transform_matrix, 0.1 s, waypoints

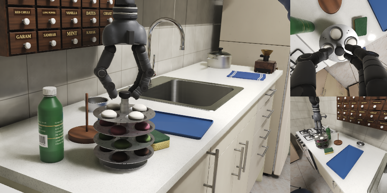R 619 -214 1105, -1 0 -100, -89 -45 1, 33, tips 0 -29 176, 15 27 178, -15 27 178. Camera 501 608 1307, 7 -96 -25, -100 -9 4
matrix: 0.452 -0.892 -0.006 0.619 -0.892 -0.452 -0.003 -0.214 0.000 0.007 -1.000 1.105; gripper: 0.033; thumb: 0.000 -0.029 0.176; index: 0.015 0.027 0.178; middle: -0.015 0.027 0.178

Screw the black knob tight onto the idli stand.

matrix: 0.663 -0.749 -0.010 0.619 -0.749 -0.663 -0.002 -0.213 -0.005 0.009 -1.000 1.106; gripper: 0.032
